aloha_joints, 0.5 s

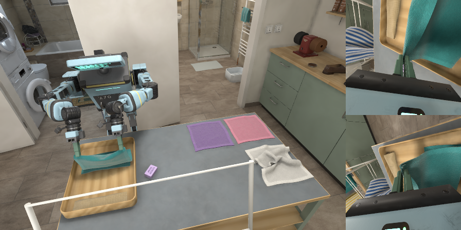R joints 132 15 -87 59 -108 75 -45, 750 -113 168, 56 1 -83, -83 -2 -56, 5. L joints 131 13 -86 59 70 -77 -42, 748 102 165, 56 1 -83, -83 -1 -56, 5. Torso joints 336. Base. Camera 1517 269 910, -79 12 -60, 18 98 -4
[2.288, 0.226, -1.502, 1.023, 1.214, -1.342, -0.739, 0.04, 2.301, 0.259, -1.521, 1.038, -1.892, 1.313, -0.780, 0.04, 0.336, 0.000, 0.000, 0.000]

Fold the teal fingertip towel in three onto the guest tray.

[2.260, 0.166, -1.496, 0.897, 1.222, -1.320, -0.802, 0.06, 2.273, 0.224, -1.522, 0.940, -1.881, 1.287, -0.841, 0.06, 0.336, 0.000, 0.000, 0.000]
